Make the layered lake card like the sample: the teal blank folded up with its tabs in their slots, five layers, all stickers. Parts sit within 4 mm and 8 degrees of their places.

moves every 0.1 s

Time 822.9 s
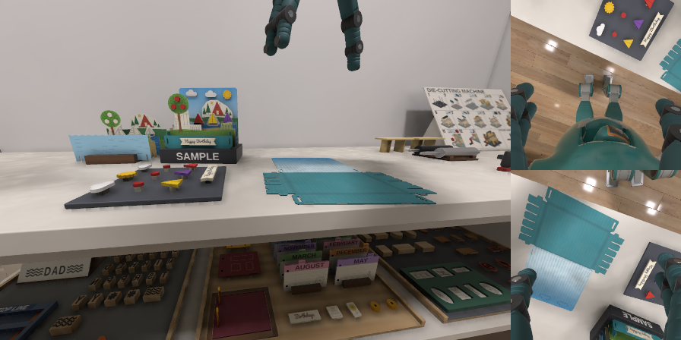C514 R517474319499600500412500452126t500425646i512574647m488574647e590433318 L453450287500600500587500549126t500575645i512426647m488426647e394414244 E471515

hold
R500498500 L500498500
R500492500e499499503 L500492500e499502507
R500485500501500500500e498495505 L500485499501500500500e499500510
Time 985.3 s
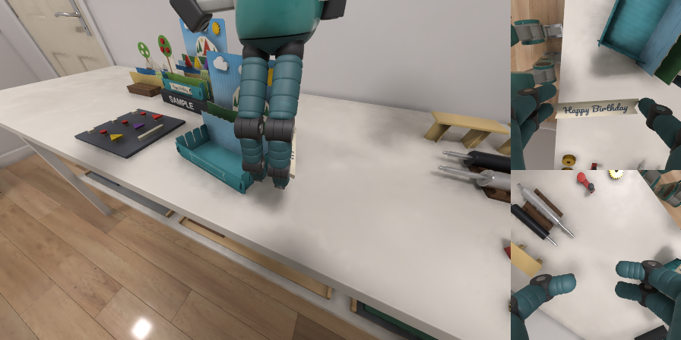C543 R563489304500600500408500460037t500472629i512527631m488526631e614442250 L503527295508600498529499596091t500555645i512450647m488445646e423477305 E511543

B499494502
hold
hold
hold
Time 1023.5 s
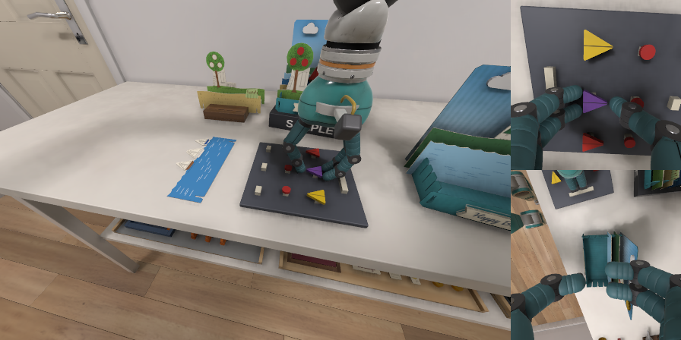C543 R563489304500600500538500592019t500481629i512517630m488517631e614440249 L522551310500600500402500520028t500523645i512478647m488478647e448475305 E511543

Lt500495500i500505500m500505500
Lt500495500i500505500m500505500
Lt500499500i500501500m500501500
Lt500496498i500503498m500503498
Lt500493497i500505498m500505498
hold
Lm500506498
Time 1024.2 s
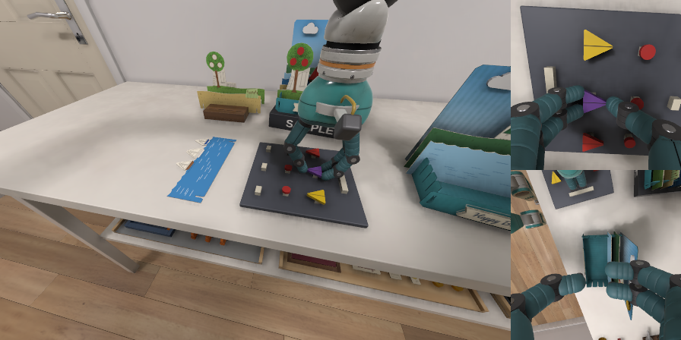C543 R563489304500600500538500592019t500481629i512517630m488517631e614440249 L522551310500600500402500520023t500520645i512480646m488480647e448475305 E511543

L500497500i500506498
L500493500
L500488500
L500484500
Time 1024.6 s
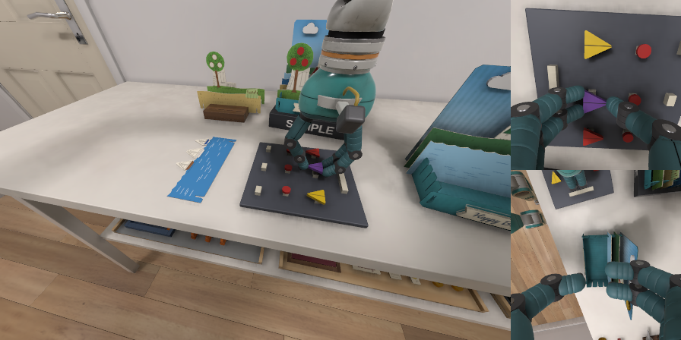C543 R563489304500600500538500592019t500481629i512517630m488517631e614440249 L522548310500600500402500520022t500520645i512480646m488480646e448474305 E511543

L500479500
L500477500
L500485500
L500495500
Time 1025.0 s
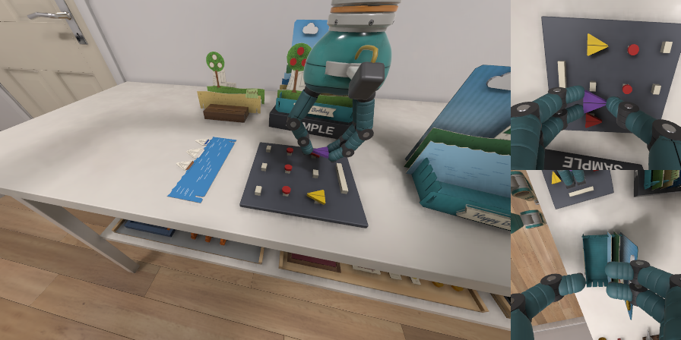C543 R563489304500600500538500592019t500481629i512517630m488517631e614440249 L522540310500600500402500520022t500520645i512480646m488480646e447470306 E511543

L500499500
hold
L498500501
L486502507
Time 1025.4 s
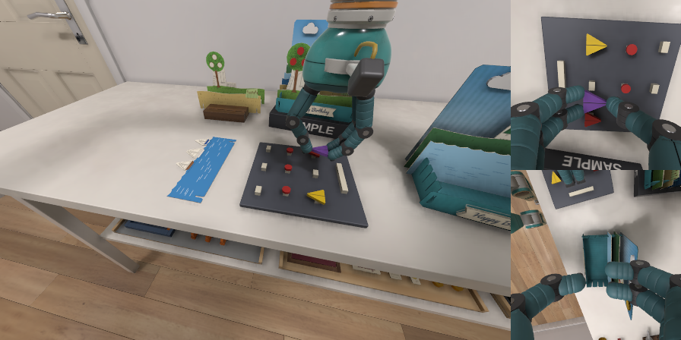C543 R563489304500600500538500592019t500481629i512517630m488517631e614440249 L521540310500600500402500520022t500520645i512480646m488480646e447469306 E511543

L473503514
L463504519e465497503
L459505520e462496501
L457505521
